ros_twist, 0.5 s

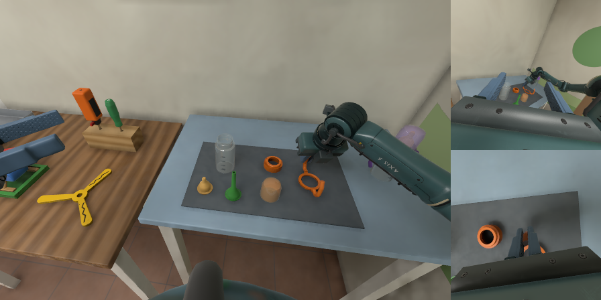R 533 -283 45, 41 -1 -91, -8 -100 -2, 10. L 352 209 309, 50 -86 7, -86 -49 12, 80. Base. Camera 113 -6 473, 74 -6 -67, -8 -100 0

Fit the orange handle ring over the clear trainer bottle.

right_twist: {linear: {x: -0.012, y: 0.080, z: 0.061}, angular: {x: 0.53, y: 0.21, z: -0.19}}
right_gripper: {position: 0.007}
left_twist: {linear: {x: 0.111, y: -0.180, z: -0.077}, angular: {x: -0.34, y: -0.14, z: -0.46}}
left_gripper: {position: 0.080}
cmd_vel: {linear: {x: 0.000, y: 0.000}, angular: {z: 0.000}}
